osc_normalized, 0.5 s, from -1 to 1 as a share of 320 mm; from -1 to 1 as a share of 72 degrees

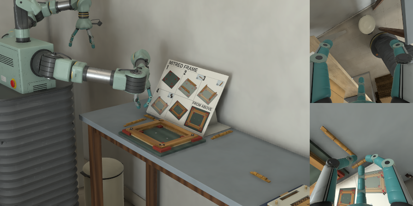R 479 -298 71, 0 0 -100, 95 32 0, 25, tips 0 -20 146, 17 10 147, -18 10 146. L 521 246 290, 0 0 -100, 0 -100 0, 142, tips 0 82 147, 71 -41 147, -71 -41 147. Base. Camera -917 -1944 816, 64 70 -32, 74 -67 1

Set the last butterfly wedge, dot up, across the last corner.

[-0.002, 0.003, 0.001, 0.000, 0.000, 0.000, 0.65, 0.000, 0.000, 0.000, 0.000, 0.000, 0.000, 0.000, 0.000, 0.000, 0.000, 0.003, 0.000, 0.000, 0.000, 0.000, -1.00, 0.000, 0.000, 0.000, 0.000, 0.000, 0.000, 0.000, 0.000, 0.000, 0.010, 0.329, 0.062]
